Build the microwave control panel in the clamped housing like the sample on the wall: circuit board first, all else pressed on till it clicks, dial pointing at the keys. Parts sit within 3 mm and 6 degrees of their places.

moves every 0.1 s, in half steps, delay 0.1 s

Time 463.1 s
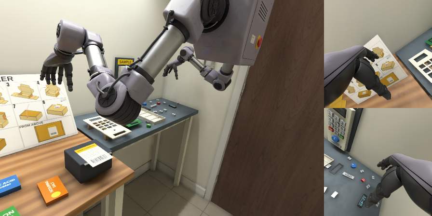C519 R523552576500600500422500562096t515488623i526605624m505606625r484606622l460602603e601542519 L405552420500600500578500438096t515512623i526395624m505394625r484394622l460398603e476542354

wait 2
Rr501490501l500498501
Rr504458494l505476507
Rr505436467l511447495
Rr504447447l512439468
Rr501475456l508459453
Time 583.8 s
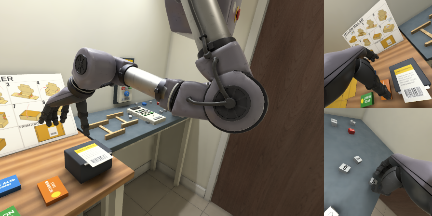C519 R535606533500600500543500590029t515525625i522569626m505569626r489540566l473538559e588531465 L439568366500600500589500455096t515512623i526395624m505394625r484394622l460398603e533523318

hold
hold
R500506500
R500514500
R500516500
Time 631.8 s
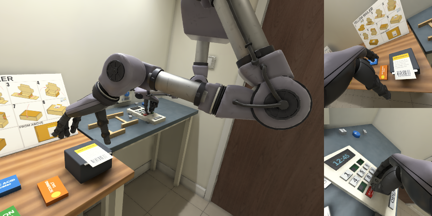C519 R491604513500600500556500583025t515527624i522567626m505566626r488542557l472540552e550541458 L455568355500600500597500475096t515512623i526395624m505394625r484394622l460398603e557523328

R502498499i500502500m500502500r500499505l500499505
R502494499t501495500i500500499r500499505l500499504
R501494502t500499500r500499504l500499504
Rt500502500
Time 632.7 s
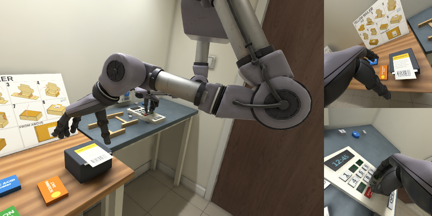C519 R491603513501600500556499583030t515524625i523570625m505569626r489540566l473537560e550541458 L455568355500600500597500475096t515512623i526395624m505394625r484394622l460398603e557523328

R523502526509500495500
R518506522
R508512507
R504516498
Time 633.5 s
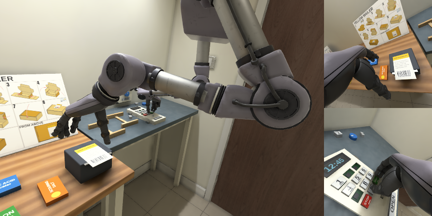C519 R494604517501600504556496583031t513524624i523570625m505569626r489540566l473537560e553540461 L455568355500600500597500475096t515512623i526395624m505394625r484394622l460398603e557523328

Rt502501501
R507516496t503501501
R504502495t503502501
R501488497t503499501i500503501m500503500
R496478505503494496500t502494500i501506500m500506499
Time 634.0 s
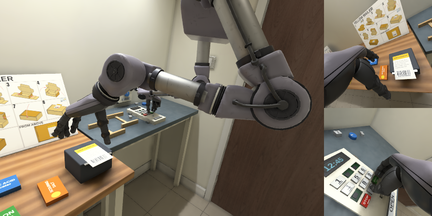C519 R495603517502600503556496583030t516524625i523570625m505569626r489540566l473537560e553541461 L455569355500600500597500475096t515512623i526395624m505394625r484394622l460398603e557523328

R494472514502484499500t500490500i501509500m500509500
R493482533500460500500t499492500m500507500
R488492554500436500500t498495500
R483496567500420500500
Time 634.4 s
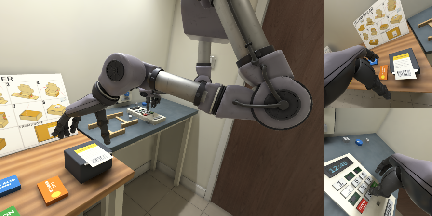C519 R493599522502600504537496593047t516516625i523578625m505578625r489540566l473537560e556540462 L455568355500600500597500475096t515512623i526395624m505394625r484394622l460398603e557523328

R481498571498416501500
R481498576498410501500
R481498576498410501500
R480498574498410501500
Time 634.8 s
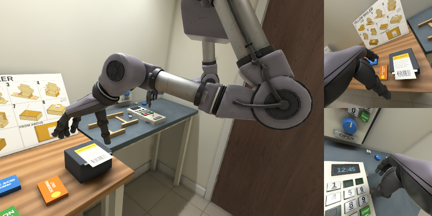C519 R489599537500600504475497597049t515515625i523579625m505579625r489540566l473537560e569536479 L455568355500600500597500475096t515512623i526395624m505394625r484394622l460398603e557523328

R480500574496412502500
R480500574496412500500
R483498570497416499500
R483496563498426501500
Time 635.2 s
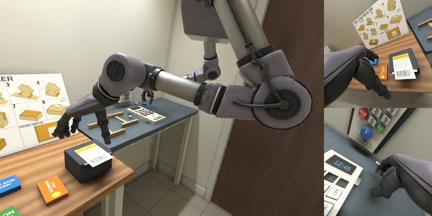C519 R485599554500600501417499555049t515515625i523579625m505579625r489540566l473537560e576523510 L455568355500600500597500475096t515512623i526395624m505394625r484394622l460398603e557523328

R485498558498434501500
R486500555500438500500
R485504553500442500500
R488510549499444498500
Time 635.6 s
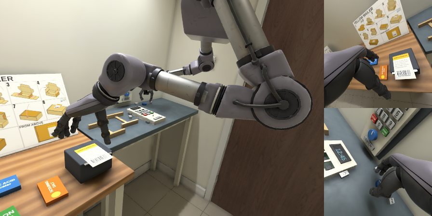C519 R482600566500600501401500512049t515515625i523579625m505579625r489540566l473537560e567515525 L455568355500600500597500475096t515512623i526395624m505394625r484394622l460398603e557523328

R487512548499444498500
R487518541500452500500
R489526531498458501500
R492524515497474499500
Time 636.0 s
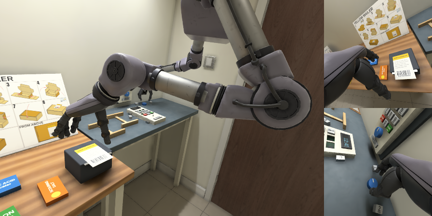C519 R480603574500600500402500479049t515515625i523579625m505579625r489540566l473537560e553515529 L455568355500600500597500475096t515512623i526395624m505394625r484394622l460398603e557523328

R496516505
hold
R503506501
hold
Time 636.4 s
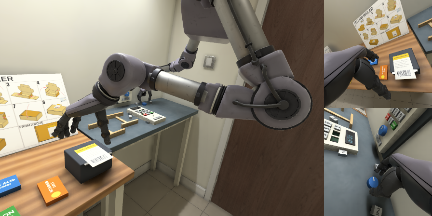C519 R479606575500600499404500472049t515515625i523579625m505579625r489540566l473537560e542516529 L455568355500600500597500475096t515512623i526395624m505394625r484394622l460398603e557523328

R500502500
hold
hold
hold
R500506500503498501500
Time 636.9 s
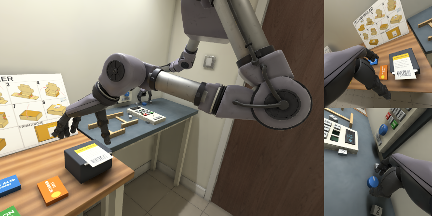C519 R479606576500600499404500472049t515515625i523579625m505579625r489540566l473537560e542517529 L455568355500600500597500475096t515512623i526395624m505394625r484394622l460398603e557523328

R502514499503496501500
R501518497
R499516498t500504500i500498500m500498500
R500512500t500507500i500495500m500494500
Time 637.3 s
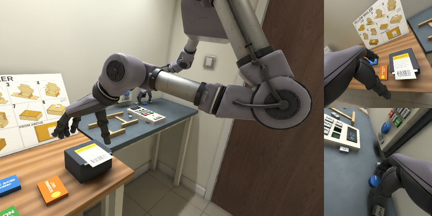C519 R479610575500600500404500470048t515515625i523579625m505579625r489540566l473537560e538517528 L455568355500600500597500475096t515512623i526395624m505394625r484394622l460398603e557523328

R500508500i499492500
Rt500505500i500495500m500495500
Rt500505500i500495500m500495500
Rt500502500i500499500m500499500
